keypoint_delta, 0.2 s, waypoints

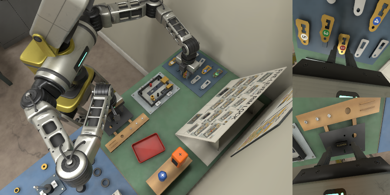R -197 845 369, 0 100 0, -74 0 -67, 61. L 151 878 601, 0 100 0, 71 0 -70, 26. Base. Camera 896, -5 88 47, 100 6 0

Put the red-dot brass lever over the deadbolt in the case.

L499486499496500504502500497 B500500500
